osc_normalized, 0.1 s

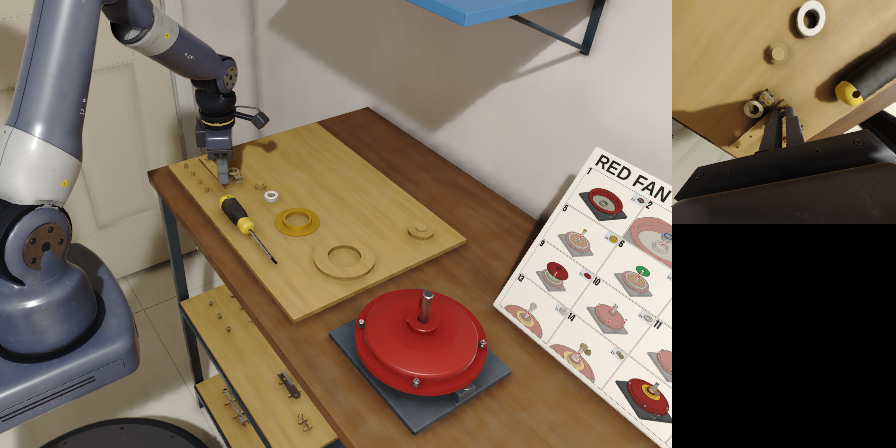R 457 211 37, -1 0 -100, -44 -90 0, 8. Base. Camera 52 -738 715, 46 63 -62, 82 -57 3

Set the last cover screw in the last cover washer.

[0.001, -0.001, 0.026, 0.000, 0.000, 0.000, 1.00, 0.000, 0.000, 0.000]
